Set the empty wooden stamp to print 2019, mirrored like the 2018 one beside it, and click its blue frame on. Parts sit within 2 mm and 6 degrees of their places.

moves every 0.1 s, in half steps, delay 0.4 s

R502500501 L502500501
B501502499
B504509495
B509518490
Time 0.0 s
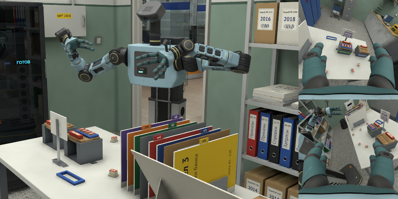C511 R415537775559537428420539455112t519434631i519566631m481566631r481434631e411577852 L504545671419538455443467575112t519566631i519434631m481434631r481566631e619545716

B514528484
B518536480
R506498494 L506502494 B521543476
B524549472
B527554469
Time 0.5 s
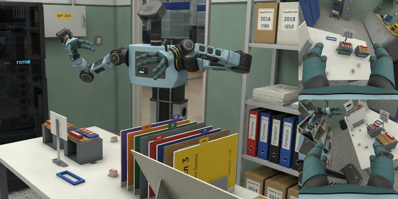C511 R417538773558536427419540456112t519434631i519566631m481566631r481434631e414577850 L503545667418538457445467576112t519566631i519434631m481434631r481566631e620545711

B529558467
B530560466
B531561465
B531561465
B530560466
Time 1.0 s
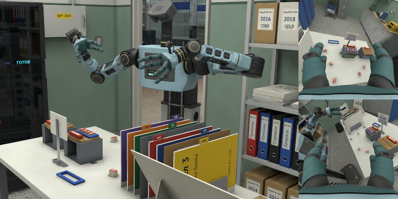C511 R430537759550537422415540465112t519434631i519566631m481566631r481434631e433577838 L505545645414538465453467582112t519566631i519434631m481434631r481566631e625545680

B528556468
B526552471
B523546474
B520540477
B516532482
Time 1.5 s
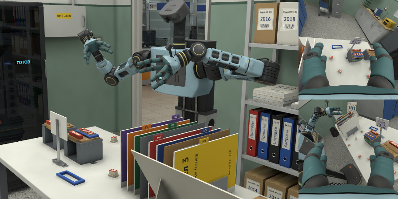C511 R442537741540537416412540475112t519434631i519566631m481566631r481434631e456577817 L503545619411538476463467587112t519566631i519434631m481434631r481566631e626545636

B512524487
B507515492
B503507496
hold
hold
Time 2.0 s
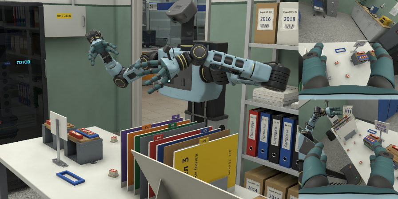C511 R450537724532537413410539484112t519434631i519566631m481566631r481434631e471577801 L500545597409538485471466590112t519566631i519434631m481434631r481566631e624545605

hold
hold
hold
hold
hold
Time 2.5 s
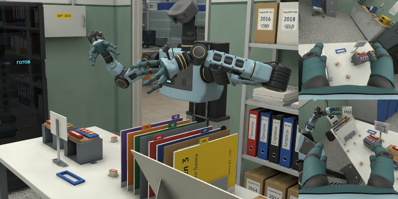C511 R451537724531537412409540484112t519434631i519566631m481566631r481434631e474577798 L499545596408538485472467590112t519566631i519434631m481434631r481566631e623545600

hold
R495494488500500504500t500512500i500488500m500488500r500512500
R487492471501500510500
R476506446506500525500t500511500i500489500m500489500r500511500
R468530428513500540500t500510499i500490499m500490499r500510499
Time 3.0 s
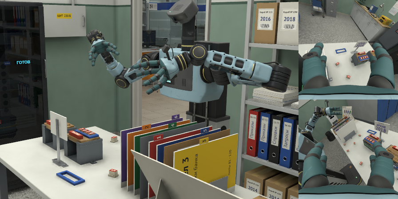C511 R451537723531537412409540485112t519434631i519566631m481566631r481434631e473577798 L499545596408538486472467590112t519566631i519434631m481434631r481566631e623545600

R467564422518500548500t500511500i500490500m500490500r500510500
R471596427522500545500t500511500i500489500m500489500r500511500
R477620440523500536500t500512500i500489500m500489500r500511500e505494508
R482634452522500529500t500511500i500489500m500489500r500511500
R487642462521500524500t500511500i500489500m500489500r500511500
